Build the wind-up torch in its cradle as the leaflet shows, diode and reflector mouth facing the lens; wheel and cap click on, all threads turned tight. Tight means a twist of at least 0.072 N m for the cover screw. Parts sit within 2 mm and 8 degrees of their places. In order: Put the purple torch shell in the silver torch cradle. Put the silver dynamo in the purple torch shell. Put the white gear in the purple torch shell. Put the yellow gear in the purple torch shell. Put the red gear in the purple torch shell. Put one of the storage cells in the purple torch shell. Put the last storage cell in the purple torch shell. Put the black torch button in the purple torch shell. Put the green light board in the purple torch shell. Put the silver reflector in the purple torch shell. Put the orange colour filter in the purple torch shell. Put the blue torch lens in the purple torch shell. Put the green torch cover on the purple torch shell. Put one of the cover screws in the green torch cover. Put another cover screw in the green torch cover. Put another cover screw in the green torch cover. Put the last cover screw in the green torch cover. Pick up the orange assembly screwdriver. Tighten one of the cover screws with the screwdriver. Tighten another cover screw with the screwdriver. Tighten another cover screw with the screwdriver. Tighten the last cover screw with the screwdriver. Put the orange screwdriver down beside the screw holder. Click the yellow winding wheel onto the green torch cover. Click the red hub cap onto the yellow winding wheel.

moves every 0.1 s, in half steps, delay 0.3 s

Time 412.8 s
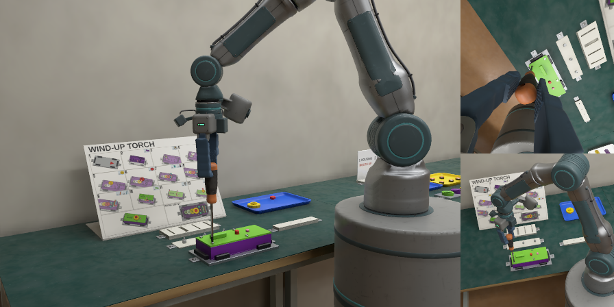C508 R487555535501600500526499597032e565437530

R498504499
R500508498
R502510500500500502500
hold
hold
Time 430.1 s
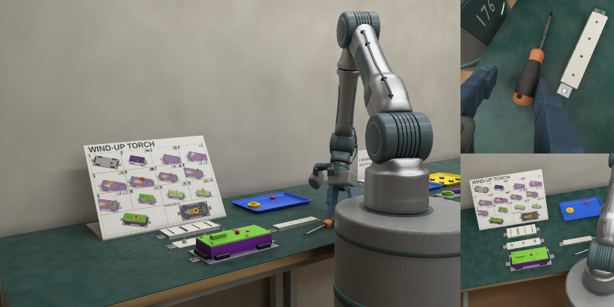C508 R579607605479588458432517571068e596460600

R496478501
R498460499
R500454498
R500458498
R500462498
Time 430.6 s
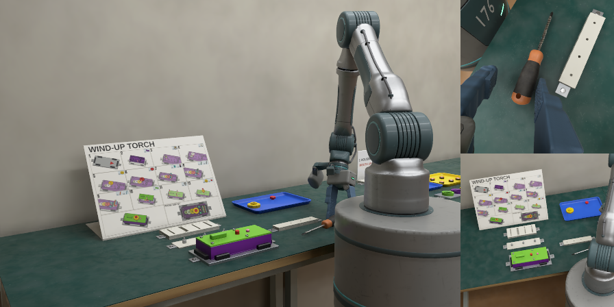C508 R578605605479588458432517571068e595459599

R496462501
R474464521505500495500
R447470544510498489500
R427478563515498486500
R420488569516500488500
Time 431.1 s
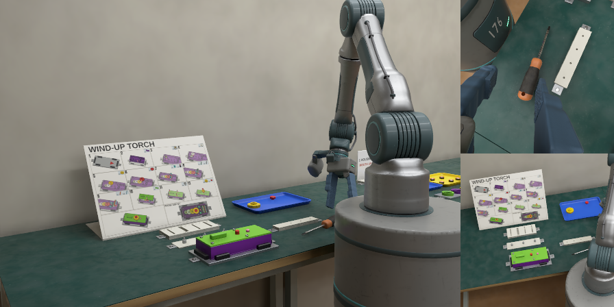C508 R578595605479589459432517571068e596452591

R418492571518502489500
R418496571518500489500
R418496571520500491500
R417498572521502493500
R417500572521504495500
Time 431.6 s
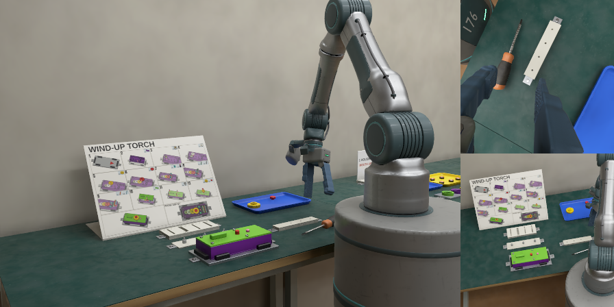C508 R561590620489594469433516573068e584451588

R417502572520502497500
R417504572520502499500
R418506571520502499500
R418508571523504501500
R420512571521504503500
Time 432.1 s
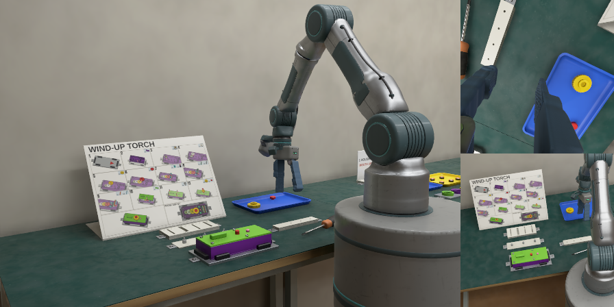C508 R540591639495599485435508575068e572457591

R430520560519504504500
R446526548517502504500
R469518526
hold
hold
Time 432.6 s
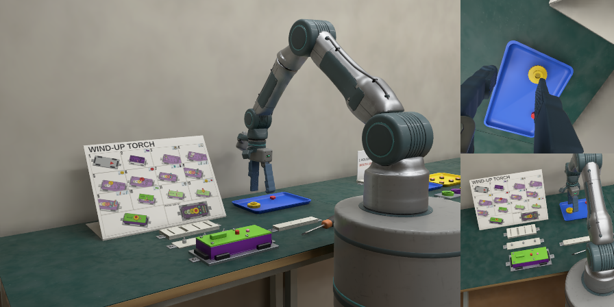C508 R519594657495600502437495578068e561467595

hold
hold
R500498500
R500508498500500500490
R501524498
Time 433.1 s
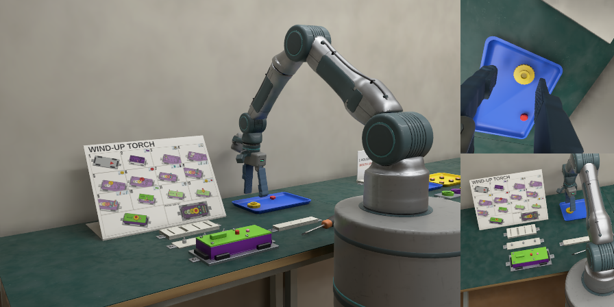C508 R515597660494600507437491577068e558469596

R503536495
R503538497
R503532495
R503526495
R503516495
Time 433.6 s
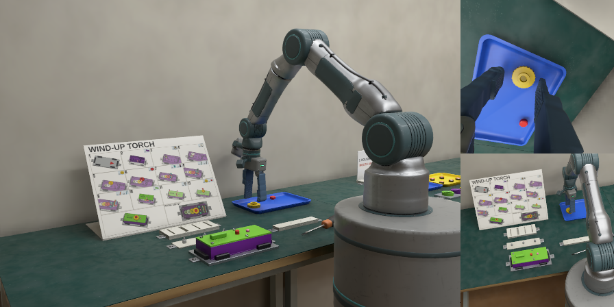C508 R515602660494600506437491577058e558472598

hold
hold
hold
hold
R500498498
R499498496
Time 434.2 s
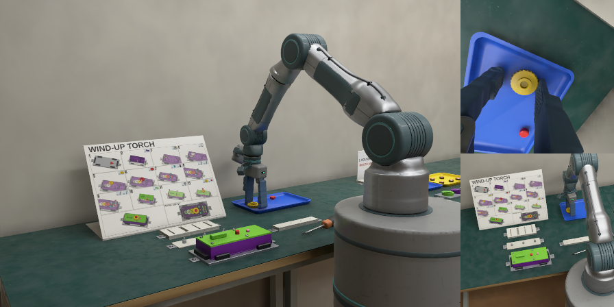C508 R516607660494600507437491577058e556475599

hold
R499496496
R500496498
hold
R500498498500500500483
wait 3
R502494500
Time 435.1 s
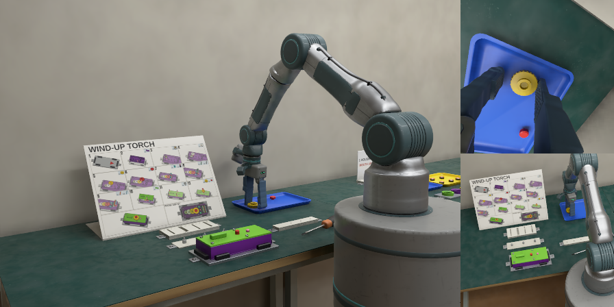C508 R515607660494600507437491577058e556475599

R502480500
R502462493502498500497
R505448462502496500497
R509444426500492500497
R507448400500486498497
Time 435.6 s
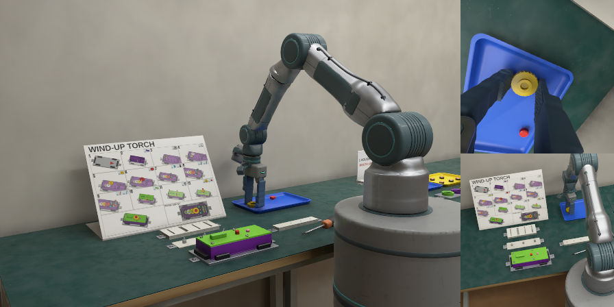C508 R515606660494600506437491577044e557474599

R502454388500482498497
R496462384498478499497
R495466384498476500497
R492470383498476500500
R490472381498476500497
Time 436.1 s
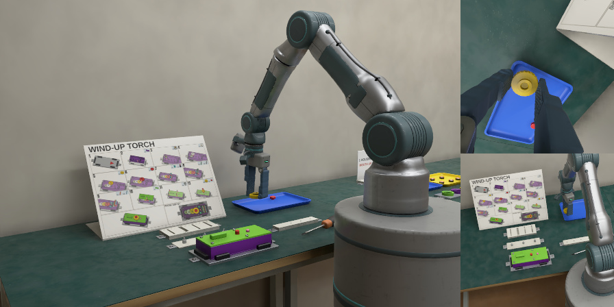C508 R517594642494600507431490571044e559459586

R486474382498476499500
R484478382498476499500
R481482381498476500500
R480484381498476500500
R477488380498476500500
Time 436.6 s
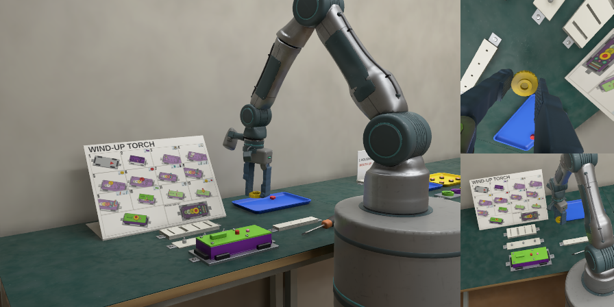C508 R515586613492600506417491555044e561447568

R473492381498476500500
R471498381498476500497
R468502384498476500500
R466512385498476500500
R461522390498476500500
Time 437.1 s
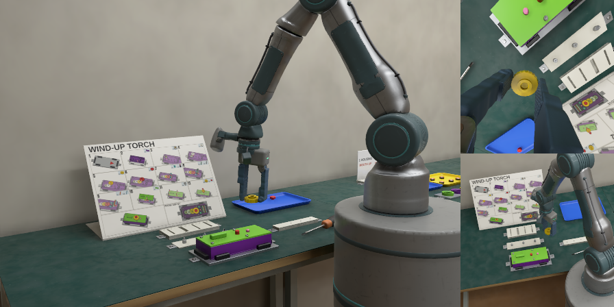C508 R509583583492600504408491537044e562441552

R462536404498478500500
R465542422496482501500
R479530454496490501500
hold
R500498498
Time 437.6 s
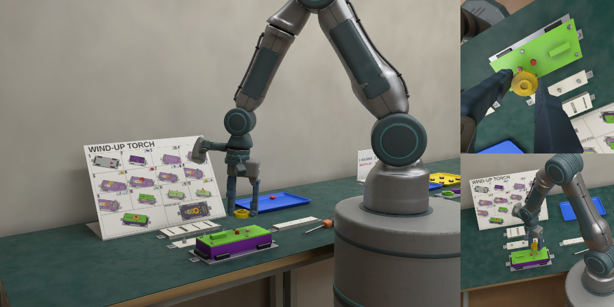C508 R501588555492600503402491517044e554442541

hold
hold
hold
R502500500
R504502499
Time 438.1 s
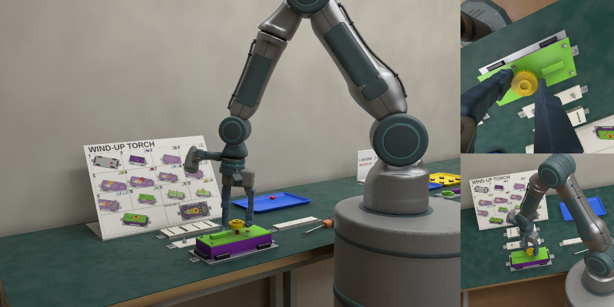C508 R498592549491600501401491513044e550445539

R504506499
R502508500
R502508500
R502506500
R502506500
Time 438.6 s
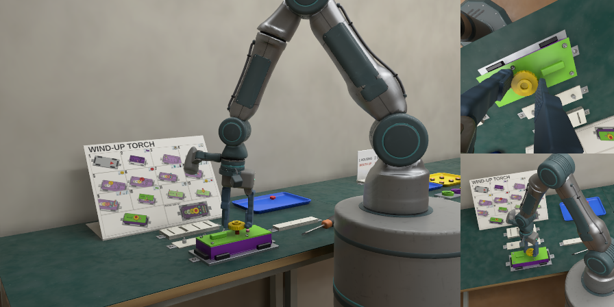C508 R498593549491600501401491513044e549445539

R502506500
R502506500
R502510500
R502512500
R502508500499500502506
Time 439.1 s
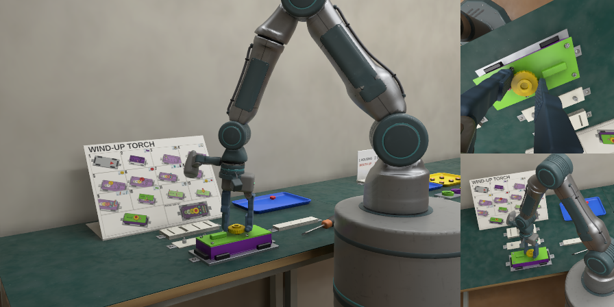C508 R498595549492600501401492513044e547446540

R502492500500500500500
hold
hold
hold
hold
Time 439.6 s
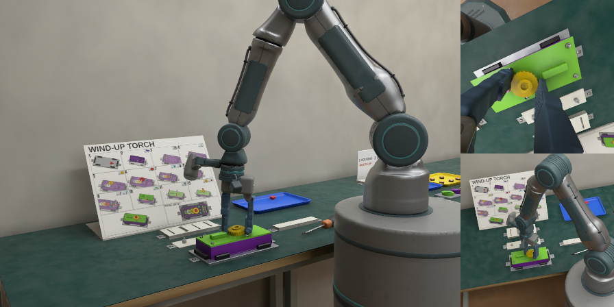C508 R497596549492600500401492513044e546447540

hold
R502502501499500502490
R502508501
R502510501499500502500
R500512500
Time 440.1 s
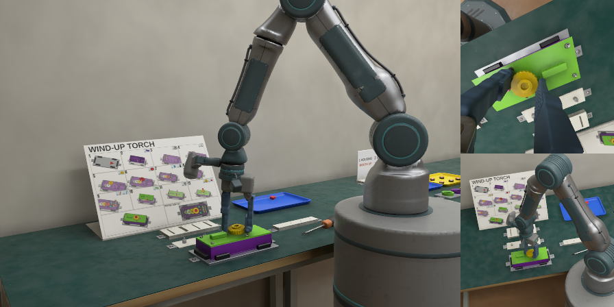C508 R497595549492600501401492513044e546447540

R502510500
R502514500
R502514500
R502516500
hold
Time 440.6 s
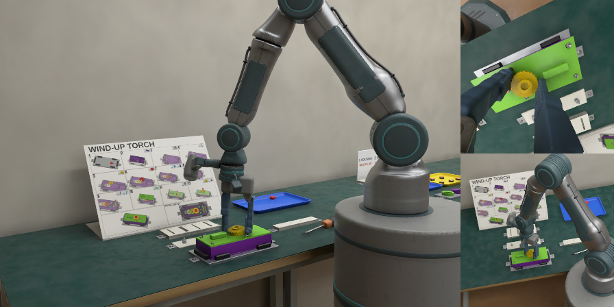C508 R498596549493600499401493513044e545448541

R502514500
R502506500
R502500500
R502498500
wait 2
R502498500500500502512
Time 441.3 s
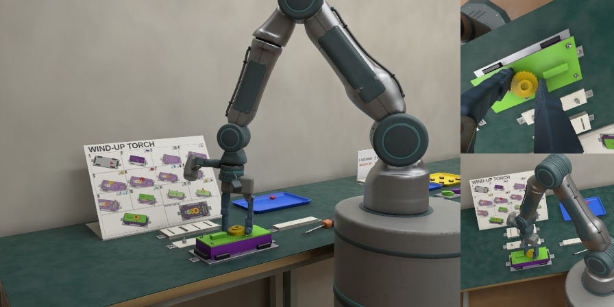C508 R498596549492600499401492513044e545448541

hold
R502496500
R500492500
R502476500
R502460500
R502466500
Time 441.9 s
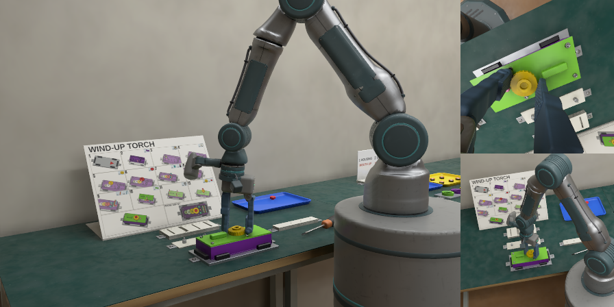C508 R497596549491600500401491513056e546447540

R502484500
hold
hold
hold
hold
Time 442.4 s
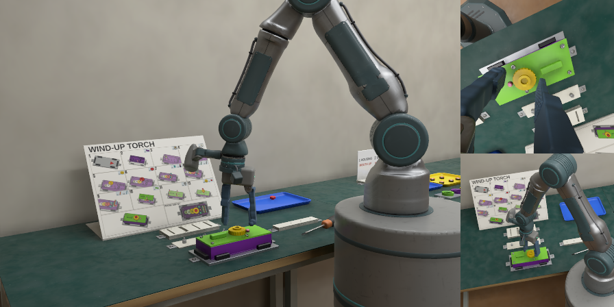C508 R497590549491600500401491513056e551444539

R504498501
hold
R504498501
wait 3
R518492500501500496500
R534488498500500490500
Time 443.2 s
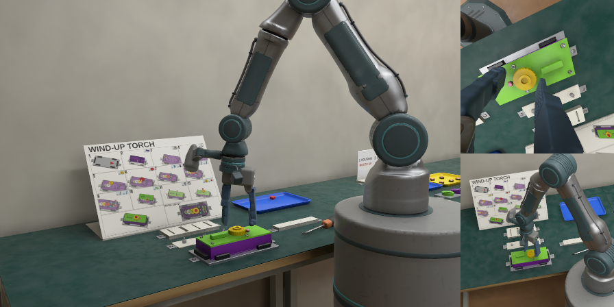C508 R498591549491600500401491513056e551444540

R540496496499500488500
R534510496499500488500
R522512497
hold
hold
hold
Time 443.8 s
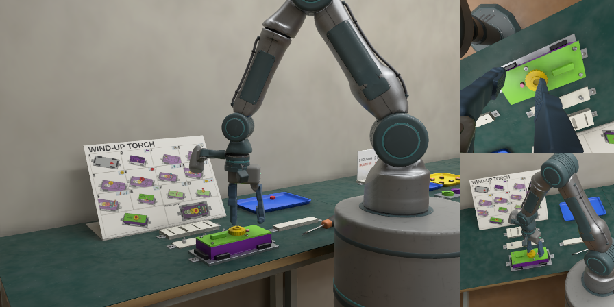C508 R504591549498600500401498513056e552444539

R502506501502500500500
R502516501
R502518500
R502516500
R502522500
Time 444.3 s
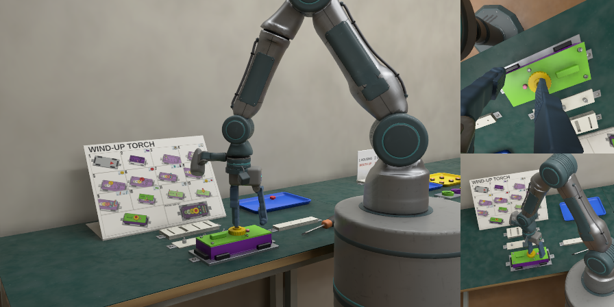C508 R505592549499600500401499513056e551444539

R502526500
R502526500
R502524500
R502510500
R502496500
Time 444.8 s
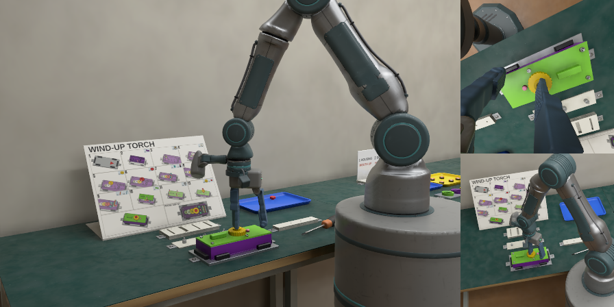C508 R505593549499600501401499513056e549445540

R502484500
R502474500
R504478499
R504488499
hold
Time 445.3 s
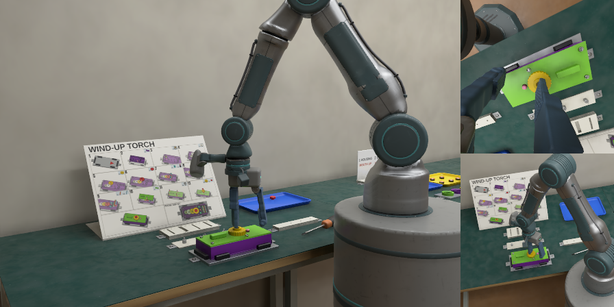C508 R505592549500600500401500513056e550444539

hold
R512490532498496500484
R520482567498492500500
R528480598498488500500
R530486608498486500500
R531492612498486500500
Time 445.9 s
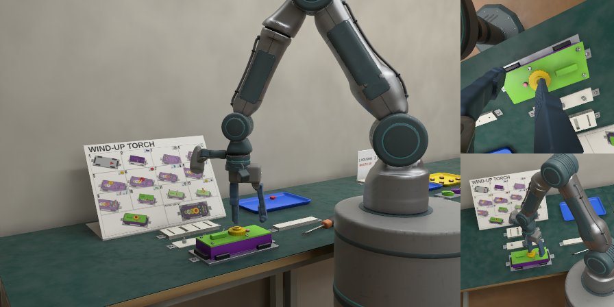C508 R505589551500600500401500512056e553443540

R531494612498486500500
R531496612498484500500
R532498614499484502500
R532500614499486502500
R532500614500486502500
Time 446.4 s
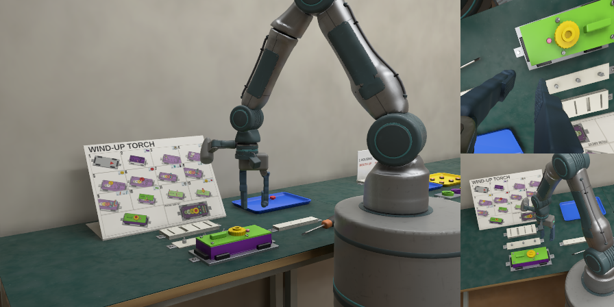C508 R512586577499600497400499500040e559443553

R531500612500484502500
R531500612499484504500
R529502612499484504500
R529504612499486504500
R529504612501486504500
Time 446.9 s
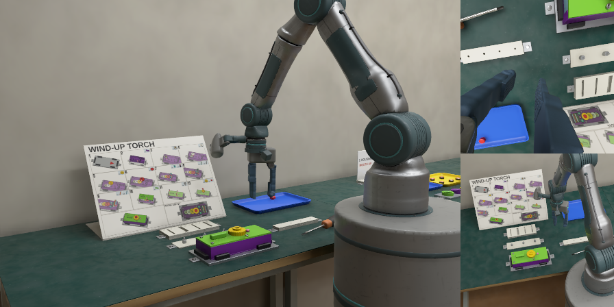C508 R519587606497600494401497487040e562447568

R531504612501484506500
R529506610501484506500
R529508610501484506500
R529510610502484508500
R529510610502484508500
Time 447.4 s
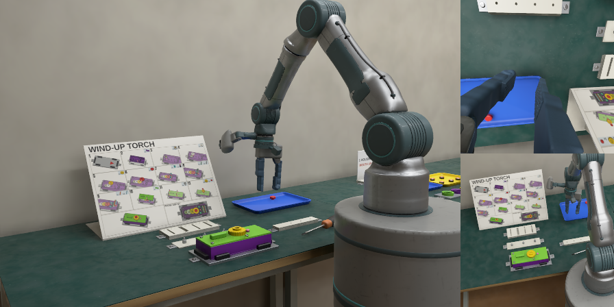C508 R526588635494599492404492473040e566455585

R528514608502484508500
R525518605504484507500
R524526591504486507500
R520528573506488507500
R512520540
